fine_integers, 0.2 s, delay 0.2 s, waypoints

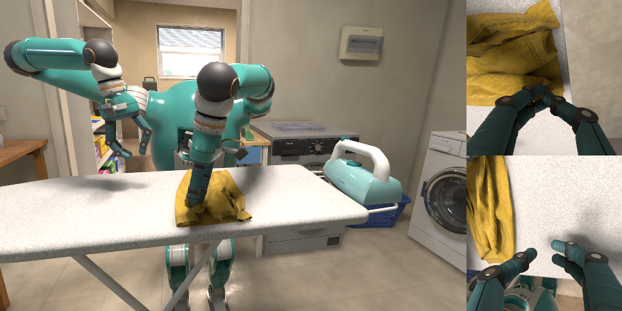R 428 -196 986, 1 23 -97, -6 -97 -23, 20, tips 0 -19 145, 12 18 146, -12 18 146. L 614 -57 933, -14 -17 -98, 95 -29 -8, 0, tips 0 6 145, 12 -5 148, -12 -2 146. Camera 1115 -94 1165, -94 22 -28, 22 98 2
42819,-19584,98594,-29055,851,-2,2021,0,-1918,14512,1151,1783,14638,-1152,1842,14626,61414,-5680,93283,24506,18405,-3307,0,0,607,14539,1152,-471,14753,-1151,-200,14587

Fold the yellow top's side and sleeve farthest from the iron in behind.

42848,-19596,98585,-29055,853,-6,2026,0,-1998,14501,1151,1772,14643,-1151,1925,14670,61516,-5625,92983,24498,18408,-3301,0,0,-2115,12843,1152,1821,13478,-1151,1668,13530
